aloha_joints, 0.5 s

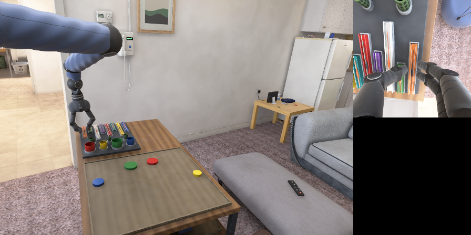R joints 86 3 -110 79 -71 -5 23, 781 132 56, 7 -4 -100, -80 60 -8, 21, tips 0 -22 176, 15 21 178, -15 21 179. Torso joints 798. Base. Camera -41 -923 616, 82 45 -35, 49 -87 5
[1.495, 0.058, -1.923, 1.383, -1.232, -0.094, 0.407, 0.14, 0.000, -0.022, 0.176, 0.015, 0.021, 0.178, -0.015, 0.021, 0.179, 0.798, 0.000, 0.000, 0.000]

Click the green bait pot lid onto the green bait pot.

[1.500, 0.058, -1.920, 1.386, -1.237, -0.091, 0.409, 0.15, 0.000, -0.023, 0.176, 0.015, 0.021, 0.178, -0.015, 0.021, 0.178, 0.798, 0.000, 0.000, 0.000]
